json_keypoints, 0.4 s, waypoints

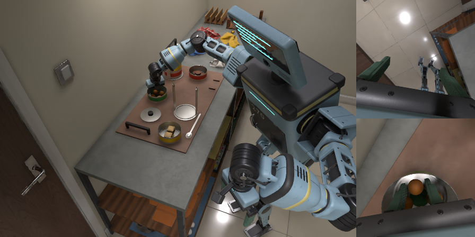R 411 -686 31, 1 -24 -97, -100 -4 0, 40. L 498 340 358, 0 0 -100, 0 -100 0, 110. Base. Camera 779 627 1077, -27 -67 -69, -92 40 -4
{"right": {"points": [409.9, -657.1, 147.0, 441.2, -684.9, 30.5, 380.9, -687.2, 30.5]}, "left": {"points": [498.1, 340.6, 478.1, 498.0, 275.1, 358.3, 498.0, 405.1, 357.9]}, "base": [0.0, 0.0, 0.000]}

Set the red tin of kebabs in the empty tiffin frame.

{"right": {"points": [403.9, -646.4, 191.9, 435.4, -674.3, 75.5, 375.1, -676.5, 75.3]}, "left": {"points": [498.4, 340.4, 478.3, 498.4, 275.2, 358.3, 498.3, 405.2, 358.2]}, "base": [-0.2, -0.2, 0.000]}
